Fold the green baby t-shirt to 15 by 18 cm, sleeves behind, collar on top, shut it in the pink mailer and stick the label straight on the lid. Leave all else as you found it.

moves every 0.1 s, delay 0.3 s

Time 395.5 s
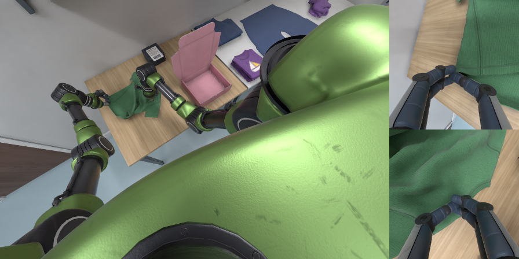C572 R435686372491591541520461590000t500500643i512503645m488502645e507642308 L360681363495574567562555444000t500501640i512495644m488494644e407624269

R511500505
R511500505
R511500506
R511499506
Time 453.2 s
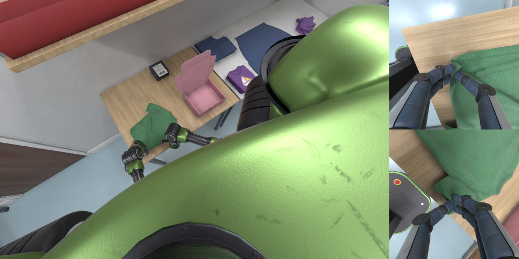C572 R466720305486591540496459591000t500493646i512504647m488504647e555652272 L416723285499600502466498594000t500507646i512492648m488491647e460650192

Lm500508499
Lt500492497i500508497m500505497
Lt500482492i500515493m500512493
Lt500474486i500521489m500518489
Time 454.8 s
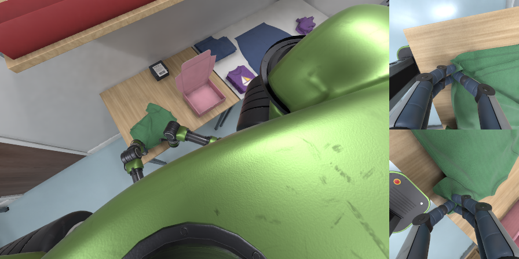C572 R465716307486591539494460591000t500493646i512504647m488504647e553652273 L415722285500600500466500594000t500506646i512495647m488494647e459650193

R491487514499498498500 L497493504497501498500
R490488515499498499500 L497492505497501498500
R489489515498498499500 L496492506497501498500
R488489517498498498500 L495493506497500498500
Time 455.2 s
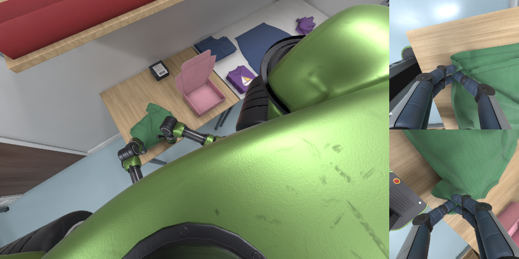C572 R462711311486591538491460591000t500493646i512504647m488504647e548653274 L414720287503600496467504594000t500506646i512495647m488494647e458651196

R488490518498498498500 L494493507497500498500
R487492519498498498500 L494494508497501498500
R487494518498498499500 L494495509497501498500
R487497518498497498500 L494498508496501497500
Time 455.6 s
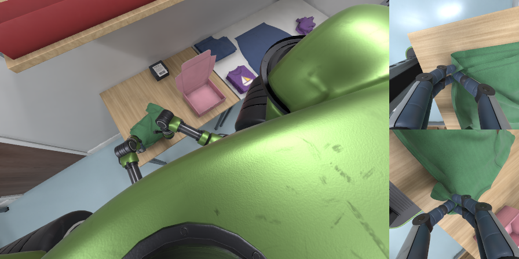C572 R458707316487592536488462592000t500493646i512504647m488504647e542654276 L413717289505600493468509594000t500506646i512495647m488494647e456652200

R487500518498496498500 L494499508495501497500
R487503519498496498500 L494501508495501497500
R487506519497496498500 L494501509495501497500
R488508518497497497500 L494502509495500496500
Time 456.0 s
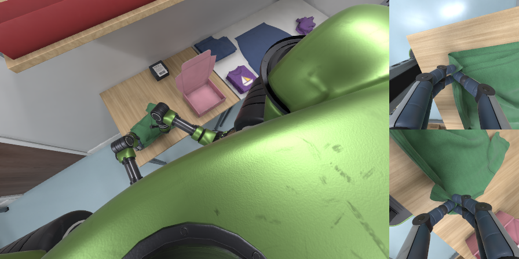C572 R454705323488594533484465592000t500493646i512504647m488504647e534653280 L411716292508599488469514594000t500506646i512495647m488494647e453653206

R488509517497497497500 L494502509495500496500
R489509516496496497500 L494501509495501497500
R490509515496496498500 L495501508495501497500
R491510514495497498500 L495502507495501498500
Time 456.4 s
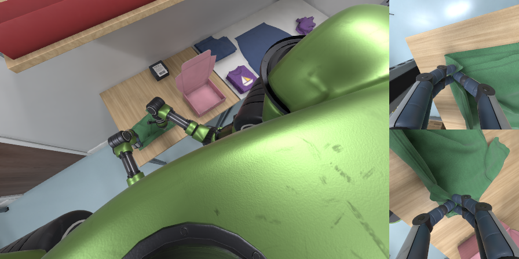C572 R449707330489595529479469593000t500493646i512504647m488504647e525652286 L409716294512598482471521593000t500506645i512495647m488494647e450654213

R491511512495497498500 L496503506495501499500
R492511512495497497500m500480489 L496504506495501500500
R493512511495497497500 L497505506495501500500
R494512509495497498500 L497505506495501500500
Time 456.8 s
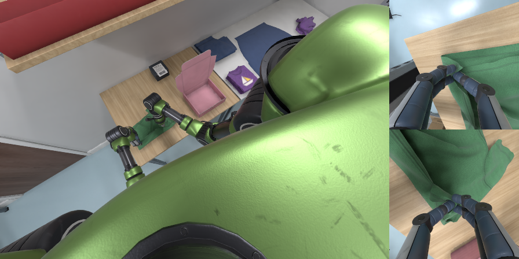C572 R445711335491597524474475593000t500493646i512504647m488504647e518650291 L407717297516596476473528592000t500506645i512495647m488494647e446653220

R495511507495497498500 L498504504496501500500
R497508505 L499503503497501500500
R498505504498499499500 L500502501498501500500
R499503501 L500501501
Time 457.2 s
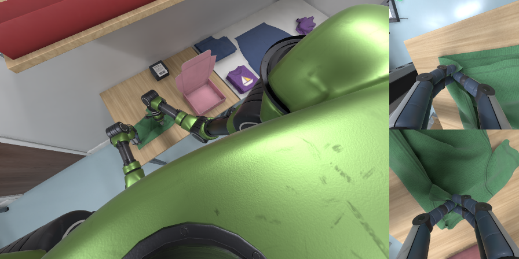C572 R442716339494598517470482594000t500493646i512504647m488504647e511646297 L405719299516594469474534590000t500506645i512496647m488494647e443653225

R500501500499499500500
hold
hold
hold
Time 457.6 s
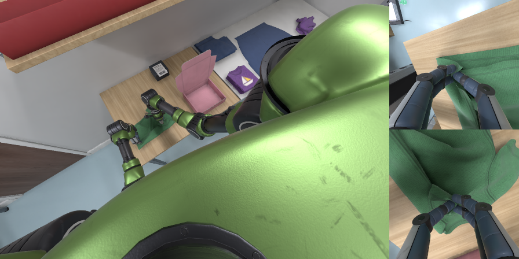C572 R441718341495599514468486594000t500493646i512504647m488504647e507644300 L405720300516593466475537590000t500506645i512496647m488494647e442652228

R501499499
R502497498501500500500 L500499500
R503496496502500501500 L499499501
R504496494
R505496493503500501500 L499500502
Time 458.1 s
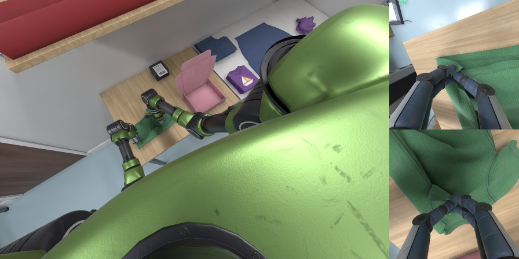C572 R441718341495599513467486593000t500493646i512504647m488504647e507644300 L404720300516593466475537590000t500506645i512496647m488494647e441652228

R506496492503500501500 L498500502
R506498492503500501500 L498500503
R505500492 L498500502
R505503493 L498500502
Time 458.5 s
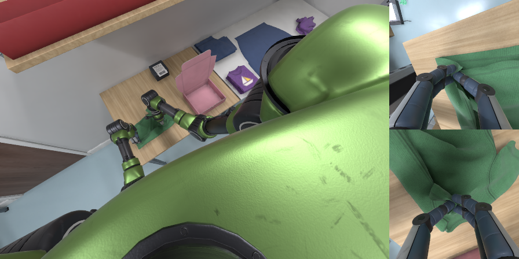C572 R442717339494599516467483593000t500493646i512504647m488504647e509646298 L404720301516593466475537590000t500506645i512496647m488494647e441652229

R504503494 L498499502
R504503495 L499499502
R503503496
L500500500
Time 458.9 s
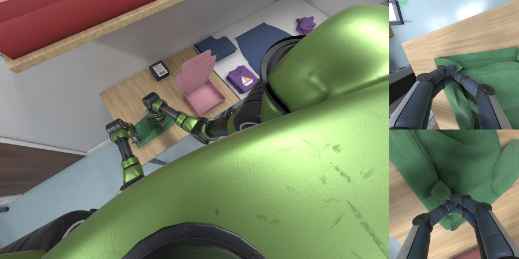C572 R444717337493598518467481593000t500493646i512504647m488504647e513648295 L403720302516593466475537590000t500506645i512496647m488494647e440652230

hold
hold
hold
R502496499501501500500
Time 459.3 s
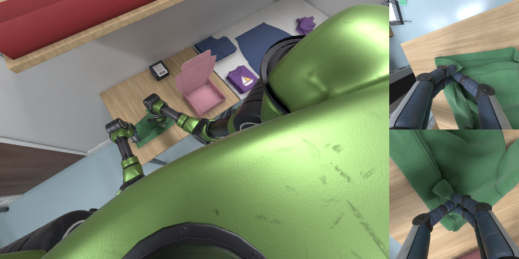C572 R444719335493598518467481593000t500493646i512504647m488504647e514648294 L402720303516593466475537590000t500506645i512496647m488494647e440652230

R502493497502502501500
R504489495503503502500
R505487493504503502500
R507484491505504503500
R508483489506504503500
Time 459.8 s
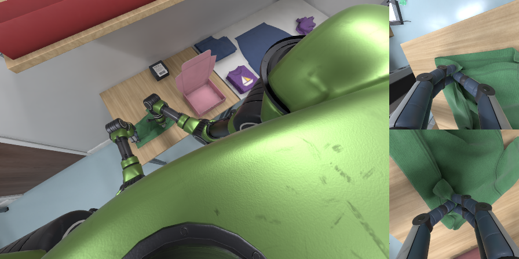C572 R445717335493598519469480593000t500493646i512504647m488504647e515648294 L402721303516593466475537590000t500506645i512496647m488494647e440652230

R510485487506505504500
R511488486505505503500
R512491484504504503500
R513493483503503502500
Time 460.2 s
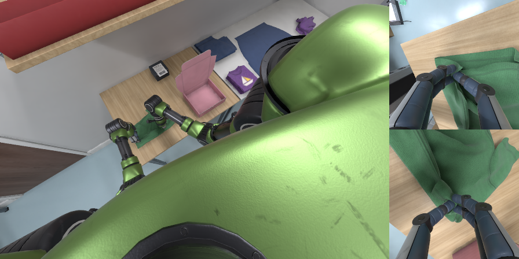C572 R447712332491596526474473593000t500493646i512504647m488504647e520651289 L402721303516593466475537590000t500506645i512496647m488494647e440652231

R515494481503503502500
R515495481502504502500
R515497480502504502500
R515499481502503502500
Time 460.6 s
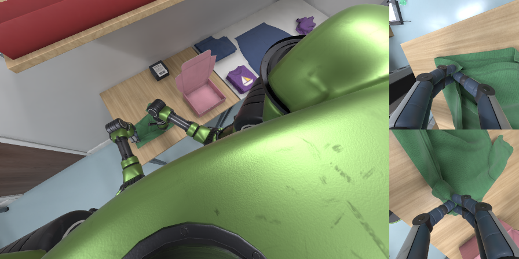C572 R451709327489595531479468592000t500493646i512504647m488504647e528652284 L402721303516593466475537590000t500506645i512496647m488494647e440652231

R513502484502502502500
R511504487
R508505490501501501500
R506504492
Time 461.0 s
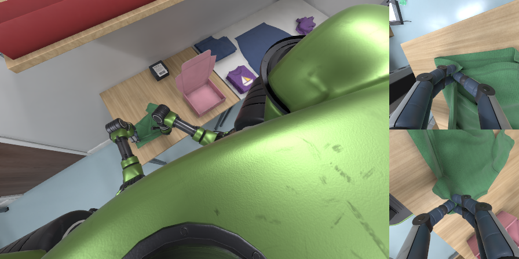C572 R455708321488593534484465592000t500493646i512504647m488504647e536653279 L402721303516593466475537590000t500506645i512496647m488494647e440652231

hold
R502501497
R501500499
hold
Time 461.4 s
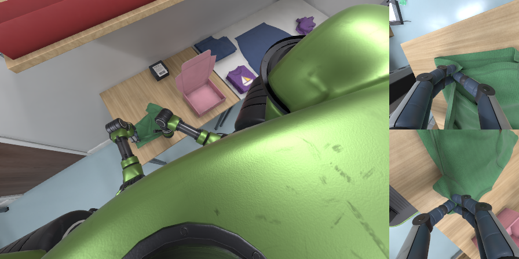C572 R459709317488593535486463592000t500493646i512504647m488504647e541654276 L402721303516593466475537590000t500506645i512496647m488494647e440652231

hold
R499499502
R498499504 L501499499499500500500
R496500507499499499500
R494500510499498499500
R492500513499498499500
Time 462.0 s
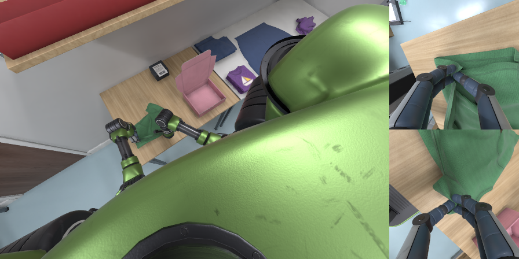C572 R459709317487593535486463592000t500493646i512504647m488504647e541654276 L402720303516593466475537590000t500506645i512496647m488494647e440652231

R490500516499497499500
R489501517498497498500
R489502517497497498500
R489503516497497497500
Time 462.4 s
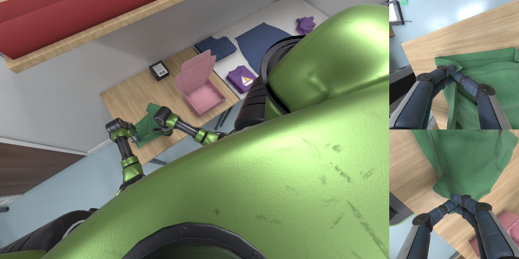C572 R457710320488593534484464592000t500493646i512504647m488504647e537653278 L402720303516592465475538589000t500506645i512496647m488494647e439652231

R489505516496496497500
R490507516496495497500
R490509516495496497500
R490510515495496497500
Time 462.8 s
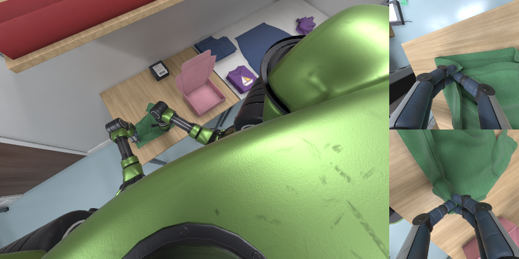C572 R452711326489595530480468592000t500493646i512504647m488504647e530653283 L402720303516593465475538589000t500506645i512496647m488494647e440652231

R491510514495496497500
R492510512496496498500
R494509509496497498500
R496508507497497498500
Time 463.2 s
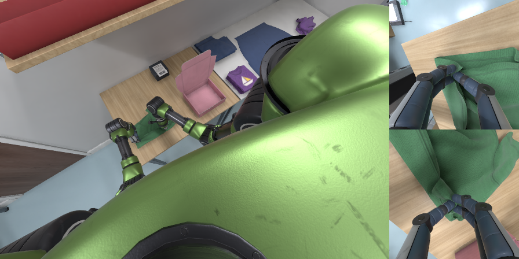C572 R449714332491597524473474593000t500493646i512504647m488504647e522651288 L402720303516593465475538589000t500506645i512496647m488494647e440652231

R497506504
R499503502
hold
hold
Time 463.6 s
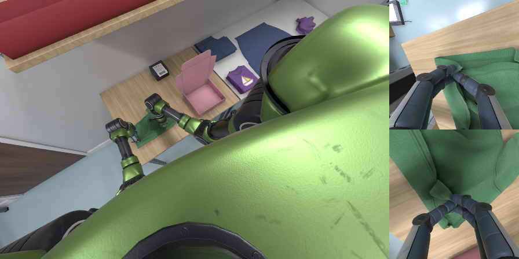C572 R446718336493598519469480593000t500493646i512504647m488504647e515649293 L402720303516592465475538589000t500506645i512496647m488494647e440652231

R500500500 L500500500503500502500t500475485
R500501501t500518490i500487493m500488493 L499500501506499503500t500484490i500513492m500512493
R499502502t500500497i500504498m500504498 L499501502508499504500t500502497i500496497m500497498
R499502502t500487499i500515499m500515499 L498500502508499504500t500514500i500485499m500486500
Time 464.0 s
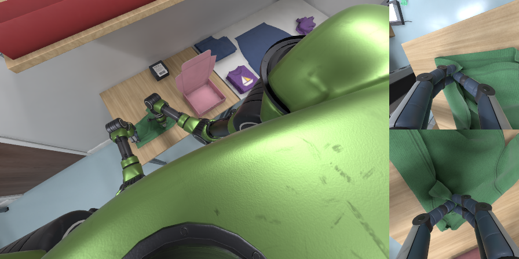C572 R446718336494598518468481593000t500493646i512504647m488504647e514648294 L402720303516593466475537589000t500506645i512496647m488494647e440652231

R498501503t500484500i500517499m500517500 L499501502508500504500t500517501i500483500m500484501
R498501503t500486501m500514501 L498500503509500504500i500486501m500486501
R498501504t500494501i500506501m500506501 L499500503509499504500t500506501i500494501m500494501
R498501504t500499501 L499500503508499504500t500501500m500499500
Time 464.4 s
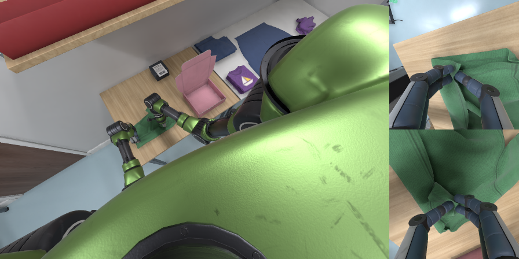C572 R445719337494598518468481593001t500490644i512509646m488509645e514648295 L402721303512595473473529592002t500510644i512491645m488491645e442652227

R497500505t500501500 L498499503507499503500
R497500505t500501500 L498499503506500503500i500501500
R496500506 L498499503505500502500
R496500506 L498499504504500502500
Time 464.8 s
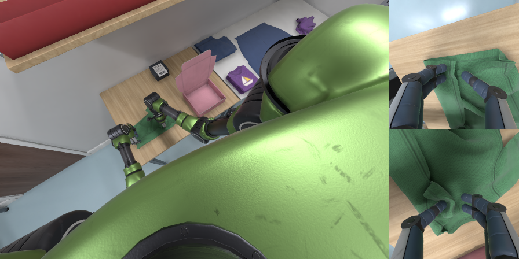C572 R444720339494598518468481593027t500477646i512522647m488521647e512647296 L401721305507598484471517594027t500523645i512478647m488478647e444653223

R496500507 L498500504503500501500
R496500508 L498500504503500501500
R495500508 L497499504503500501500
R495499508 L497499505503500502500
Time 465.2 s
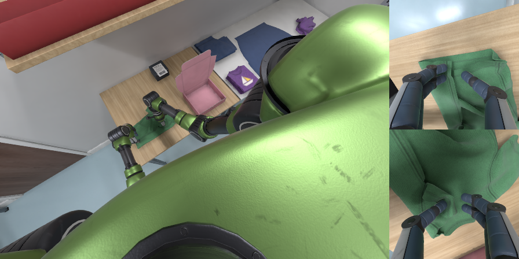C572 R442720341494598518468481593026t500478646i512522647m488521647e510646298 L400721307505599490470511595026t500522645i512479647m488479647e445653221

R496499506
hold
hold
R501499499
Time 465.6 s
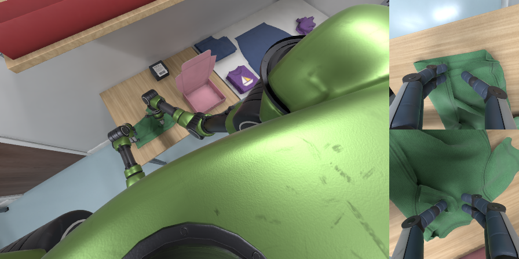C572 R441720344494598518468481593026t500478646i512522647m488521647e507644300 L399721308504600493470508595026t500522645i512479647m488479647e445653221

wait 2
R500496500500502501500t500501500i500498500m500499500 L500498500t500503500i500497500m500497500
R499493501500504501500 L500496501
R498489503500506502500m500499500 L500494502m500498500
R497485504500508503500 L500493502
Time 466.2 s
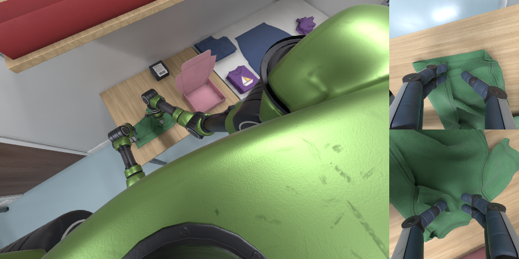C572 R440720345494598518468481593026t500478646i512522647m488521647e507644301 L398721309503600494470507595026t500522645i512479647m488479647e445653221

R496482505501511504500 L499491502501500500500
R495480506501514505500 L498490503
R495481507501515506500 L498489503501500501500
R495483507500517506500 L498489504501500501500
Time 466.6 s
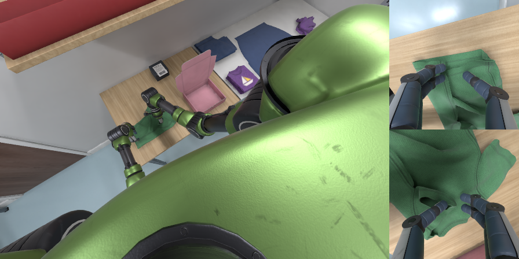C572 R439717346493598519474480595024t500479646i512520647m488520647e507644301 L398720309503600494470507595032t500525645i512476647m488476647e445653221

R495487507499518505500 L498490504
R494489507498519505500 L498491504501500500500
R494490507497520505500 L498492504501500500500
R495491507497521505500 L498493504
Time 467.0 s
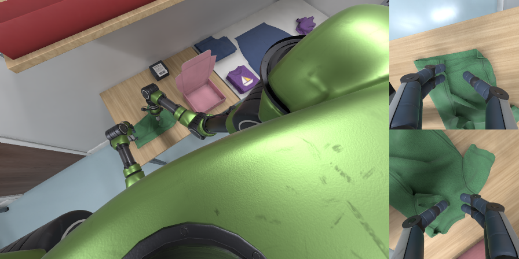C572 R437710348490597521493478597024t500479646i512520647m488520647e510645300 L397716311502600495470506595032t500525645i512476647m488476647e444653222

R495491506497521504500 L498493504501500501500
R495492505497521504500 L498494504
R495492505496521505500 L498495504
R496493506497521505500 L498496504501499500500
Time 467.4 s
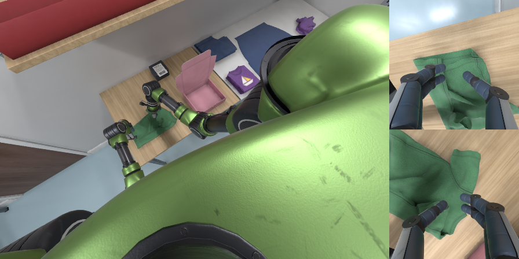C572 R435707351490597521518481597024t500479646i512520647m488520647e510645301 L396714312502600496470505595032t500525645i512476647m488476647e444653223

R496494506497520505500 L498496504
R495495506497520505500 L498496504
R495495505497520505500 L498495504
R495496506497521505500 L498496504
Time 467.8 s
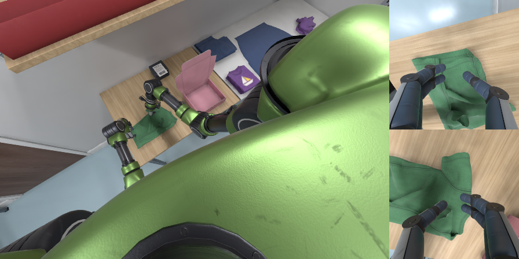C572 R433704353490598519544487589024t500479646i512520647m488520647e512646301 L395712314501600497470504595032t500525645i512476647m488476647e443653224

R495497506497521505500 L498496504
R494498506497521505500 L498497503501499501500
R494498506497520504500 L498496504
R494499506496520502500 L498497504
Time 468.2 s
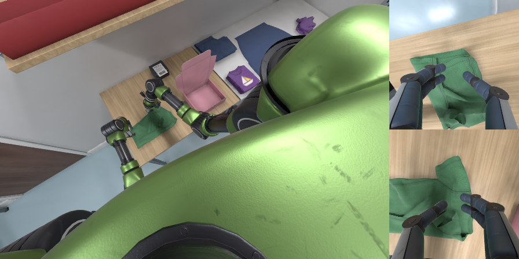C572 R431703355489598518563493578024t500479646i512520647m488520647e513646301 L394711316501600497469503595032t500525645i512476647m488476647e442653226

R494499506496520501500 L498496504
R494500506496520501500 L498497504
R494500506497520502500 L498497504
R494500506497519502500 L498497504
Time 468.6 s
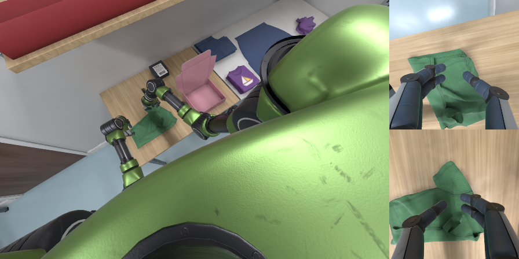C572 R428702358489598516582500557024t500479646i512520647m488520647e513646301 L393710317501600498468502595032t500525645i512476647m488476647e442653227

R494500506496519501500 L498497504501499500500
R494500506496520501500 L498497504
R494501506496520501500 L498498504
R494502506496520501500 L498498505
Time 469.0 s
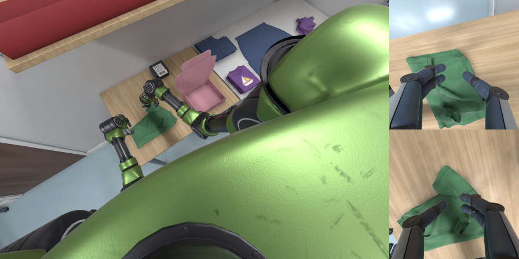C572 R426703360492599514594503534024t500479646i512520647m488520647e512646301 L392709319501600498469502595032t500525645i512476647m488476647e441652228

R494502507497520501500 L498498505
R494502507497520501500 L498498505
R494503507496520502500 L498498504501499501500
R494503506496519502500 L498498504
